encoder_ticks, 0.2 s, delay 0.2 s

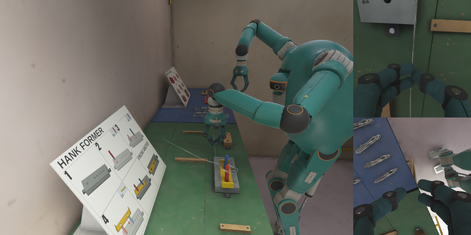R joints 134 81 -123 140 -76 61 92, 300 -222 190, 0 1 -100, -94 34 0, 16, tips 0 -17 145, 12 16 147, -12 16 147. L joints 48 55 -33 101 -110 98 43, 458 265 61, 0 -8 -100, 100 0 0, 0, tips 0 7 144, 12 -5 144, -12 -4 143. Torso joints 477. Base. Camera 488 1163 494, 14 -93 -33, -99 -14 -3
3574,2965,646,3638,1184,2746,3095,16,0,-17,145,12,16,147,-12,16,147,2598,2673,1676,3200,800,3165,2536,0,0,7,144,12,-5,144,-12,-4,143,477,0,0,2048

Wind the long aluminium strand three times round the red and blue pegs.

3572,2963,645,3636,1184,2745,3093,17,0,-17,145,12,16,147,-12,16,146,2502,2719,1704,3342,827,3155,2498,0,0,4,143,12,-2,143,-12,-3,143,477,0,0,2048
